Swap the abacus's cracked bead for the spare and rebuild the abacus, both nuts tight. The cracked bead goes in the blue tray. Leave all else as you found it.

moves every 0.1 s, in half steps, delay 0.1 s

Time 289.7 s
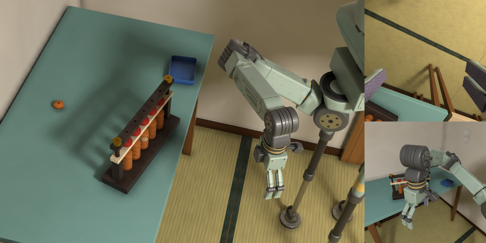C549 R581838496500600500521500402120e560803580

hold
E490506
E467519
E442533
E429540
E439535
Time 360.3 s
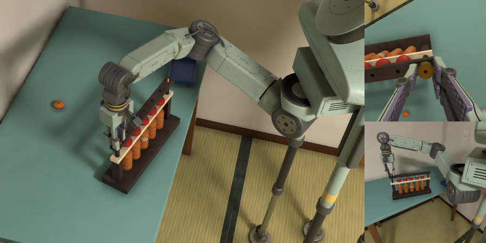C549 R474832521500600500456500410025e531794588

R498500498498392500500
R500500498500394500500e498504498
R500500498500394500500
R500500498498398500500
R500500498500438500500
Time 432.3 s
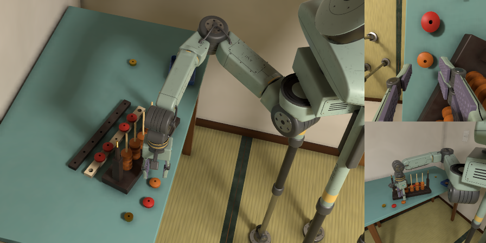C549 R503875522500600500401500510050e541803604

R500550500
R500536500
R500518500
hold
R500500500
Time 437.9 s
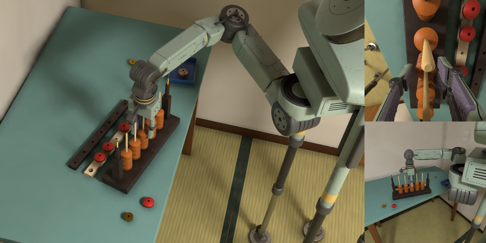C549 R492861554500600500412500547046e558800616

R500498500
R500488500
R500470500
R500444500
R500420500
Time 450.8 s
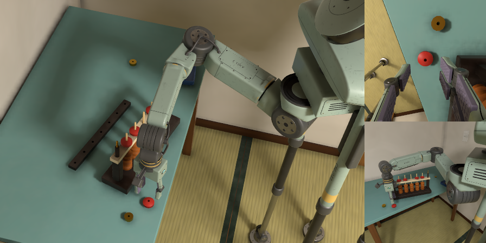C549 R499870503500600500412500547050e529800588

hold
hold
R500512502
R500528502
R500546500
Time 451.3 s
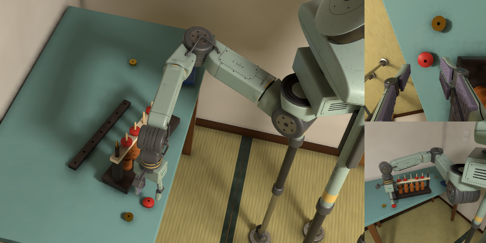C549 R499874504500600500412500547050e529801588

R500556500
R500550500
R500534500
R500518500
hold
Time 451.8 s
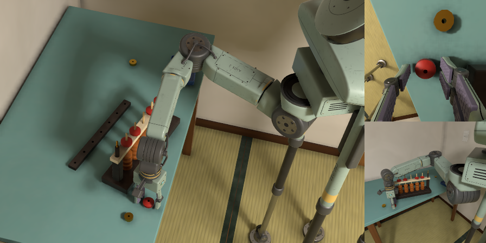C549 R499884503500600500412500547050e528807588

hold
hold
R500500500500500500480
hold
hold
hold
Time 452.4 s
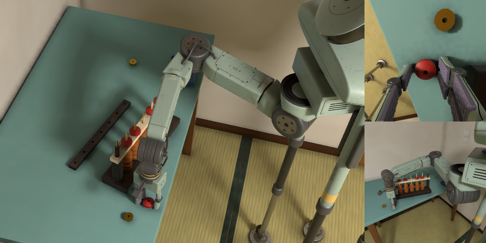C549 R499885503500600500412500547037e528807588

hold
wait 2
R500500500500500500496
R500492500
R500480500
R498458502
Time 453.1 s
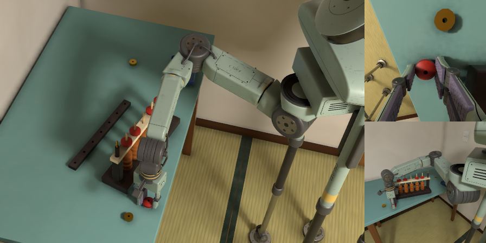C549 R499883503500600500412500547033e528806588

R499432506
R497412517
R496406529
R493404538
R494402540e529464525
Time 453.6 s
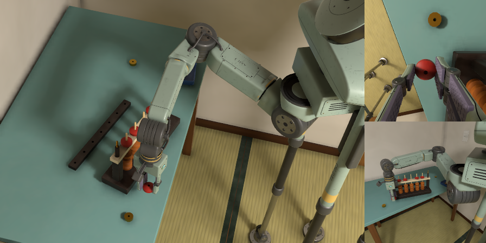C549 R498863508499600499412500547033e534795593

R494400542
R494402542
R493408544
R492412553
R489424569
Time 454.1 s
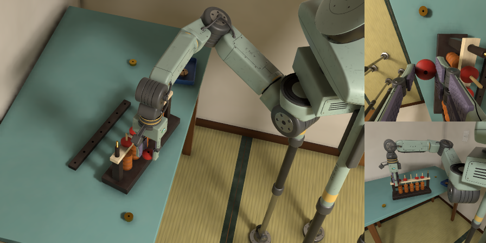C549 R497836520500600499412500547033e543785599

R487450586
R485470599
R484488603
R486500593
R489508578
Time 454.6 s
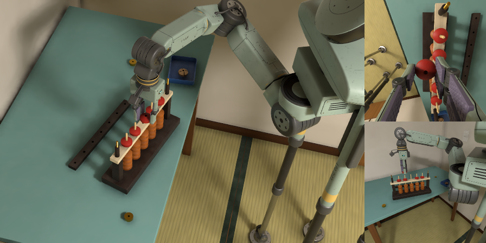C549 R493826545500600499412500547033e555786610

R492516553
R495524527
R498522509
hold
hold
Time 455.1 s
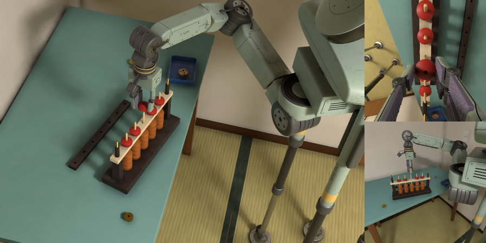C549 R492831554500600500412500547033e558790613

hold
R500508498
R500516498
R500520500
R500520500
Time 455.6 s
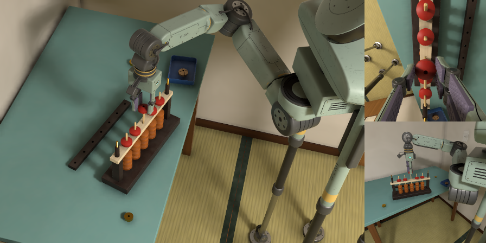C549 R492833554500600500412500547033e557791613

R500520500
R500524500
R500538500
R500548500
R500544500
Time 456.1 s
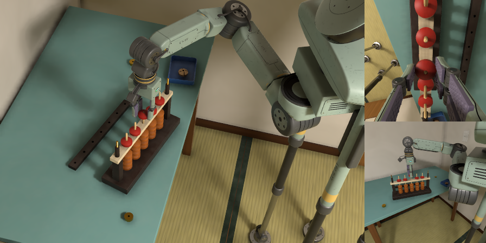C549 R492842554500600500412500547033e557795615

R500530498
R500516500
hold
hold
hold
R500498500500500500512
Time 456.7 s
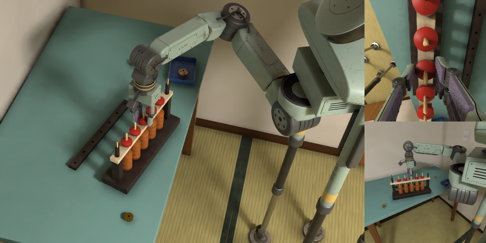C549 R492846554500600500412500547033e557797616

hold
hold
hold
hold
hold
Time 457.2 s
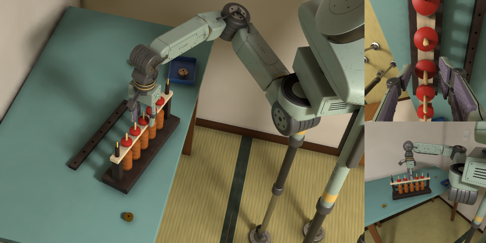C549 R492846554500600500412500547045e557797615

R500494500
R500482500
R500460500
R500438500
R498428500
R496434501
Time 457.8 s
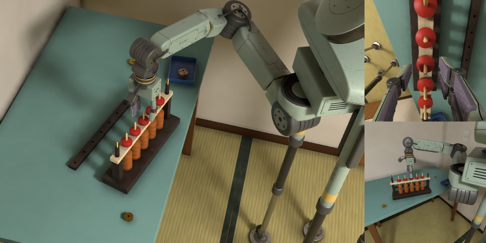C549 R492836554500600500412500547046e558791614

R479450508
R456468523
R433492534
R422518538
R424546536
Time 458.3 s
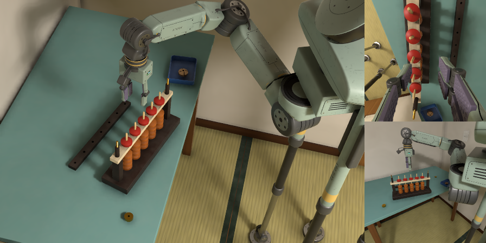C549 R481827559500600499412501547046e552789609

R437572531
R450588524
R457594521
R459598520
R461598518
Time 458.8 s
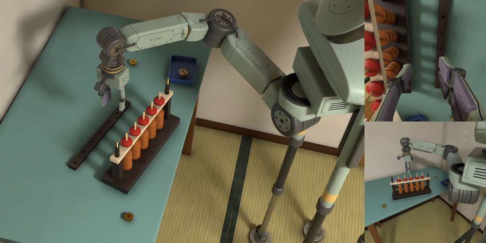C549 R466847567501600499412501547046e545801607

R463596518
R465590517
R470570514
R482546510
R491526504
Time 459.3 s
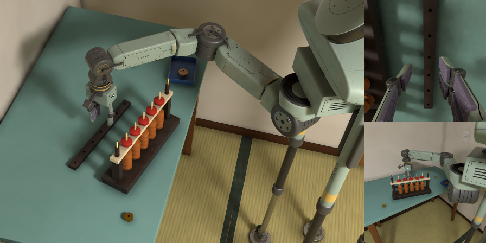C549 R457869571501600500412501547046e540811605

R496512501
hold
hold
hold
hold
Re500484498
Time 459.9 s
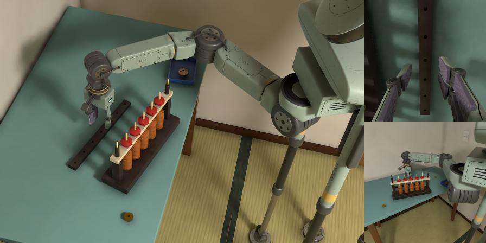C549 R456872571500600500412500547046e540812605

hold
hold
hold
R500512500
R500528500
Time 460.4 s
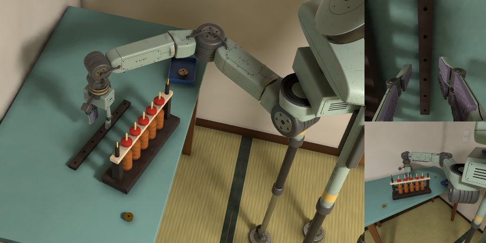C549 R456872571500600500412500547045e540810604

R500548500
R500556500
R502550500
R502536500
R500518500
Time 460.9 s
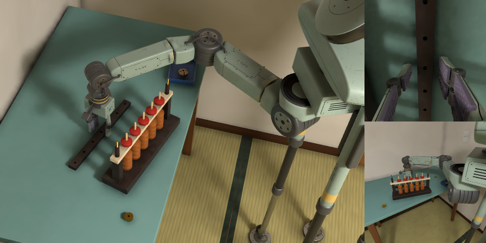C549 R456884571500600500412500547046e540816605

hold
hold
hold
R500500500500500500469
hold
hold
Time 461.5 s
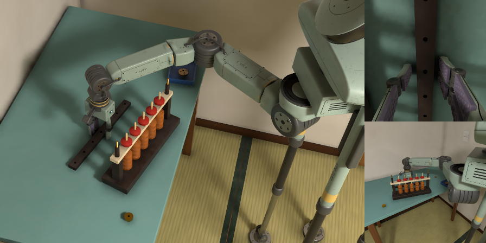C549 R456886571500600500412500547042e540817605

hold
hold
hold
hold
hold
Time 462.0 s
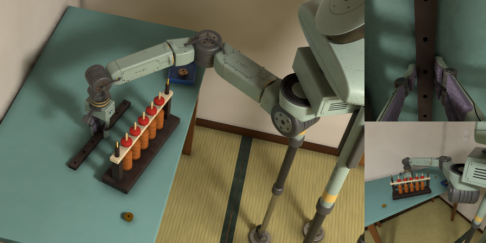C549 R456886571500600500412500547027e540817605

R500494500
R500484500
R502462500
R504438499
R509420494
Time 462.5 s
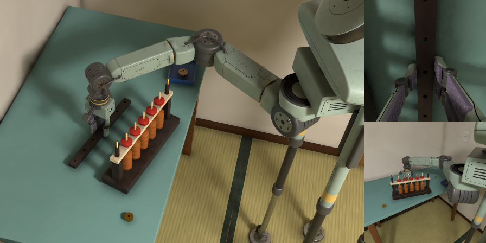C549 R456880571500600500412500547027e540813605

R520410490
R530410486
R534410485
R533408483
R535408483
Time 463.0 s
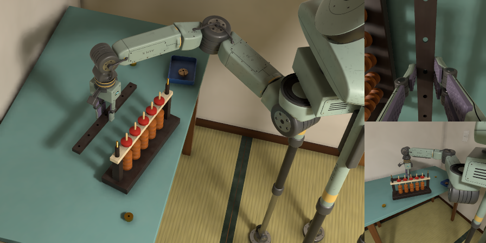C549 R463856568499600500412499547027e545800607

R535406483
R533406483
R539414482
R548420476
R562434471
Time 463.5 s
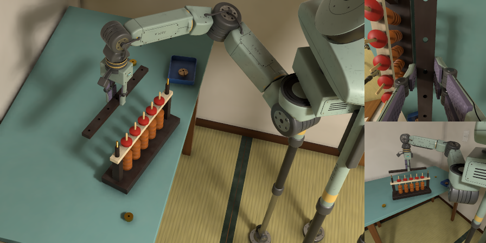C549 R473831563499600500412499547027e551787607

R573456465
R573480465
R560500472
R539514482
R519524492
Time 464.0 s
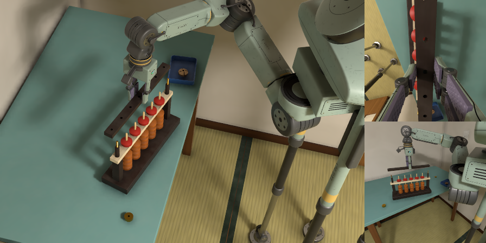C549 R490824555499600500412499547027e559783611

R507520496500500498500
R502510498
hold
hold
hold
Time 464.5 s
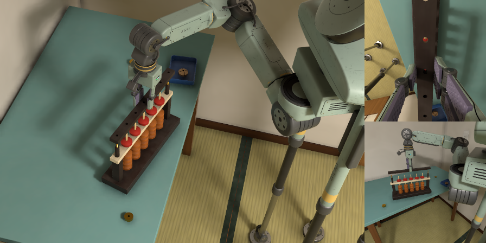C549 R492827554500600500412500547027e559784612

R500506500
R500514500
R500518502
R500518502
R500518500
R500520498
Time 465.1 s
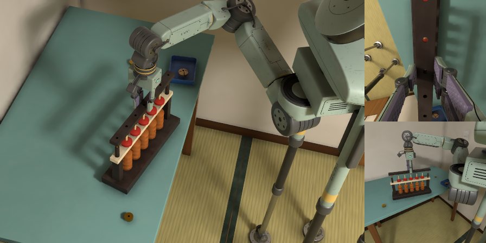C549 R492831554500600500412500547027e559786612

R500518500
R500518500
R500518500
R500514500
R500508500
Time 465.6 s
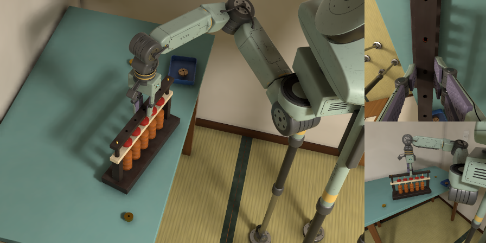C549 R492837554500600500412500547027e559788613

hold
hold
R500500500500500500517
hold
hold
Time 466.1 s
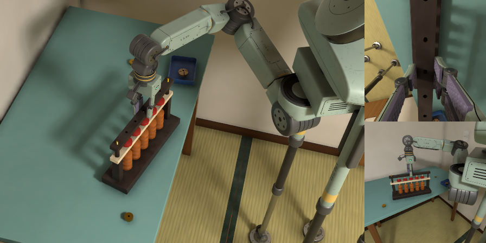C549 R492837554500600500412500547033e559789614

hold
hold
hold
hold
R500488500
R500474500
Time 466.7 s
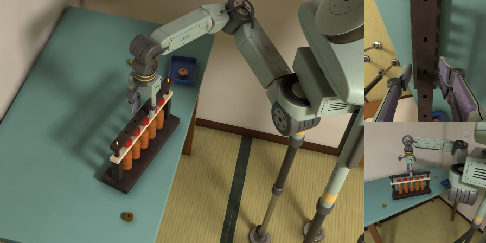C549 R492836554500600500412500547044e559788613

R499456496500494500500
R500444488502486500500
R497456466500478500500
R494472442500470500500
R490490420500466500500
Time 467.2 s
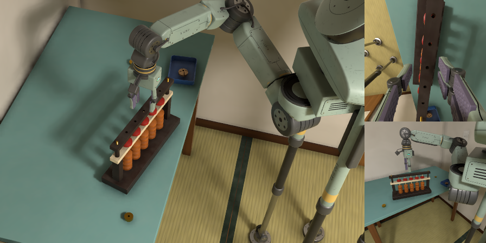C549 R491825547500600500405500532044e555784608

R489500406500466500500
R488504400500464500500
R488502400500464500500
R490502400500464500500
R490502402500466500500
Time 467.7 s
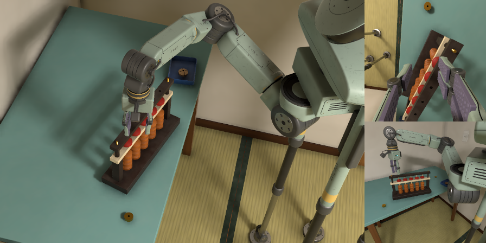C549 R488825521500600500400500499044e539784593

R490502400498464500500
R489506402498464502500
R489518415500464502500
R491530426500464500500
R495552446498464500500
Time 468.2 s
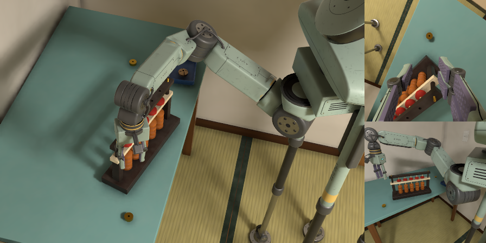C549 R486829496501600501406501466044e526786574

R498570468498466500500
R498588482498464500500
R498596490498464500500
R499600494498464502500
R499596496500466502500
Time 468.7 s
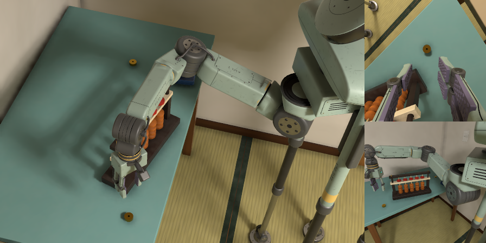C549 R485852491500600500423500437044e522799573

R499594496500468500500
R501580496500472500500
R502556498498480500500
R500534498498486500500
hold
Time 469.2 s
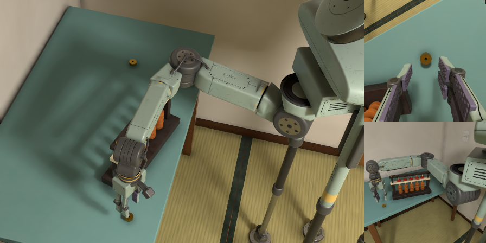C549 R485871490500600500439500421044e520809573

R500504500
R500500500
hold
R500502500
R500512500
R500526500
R500546500
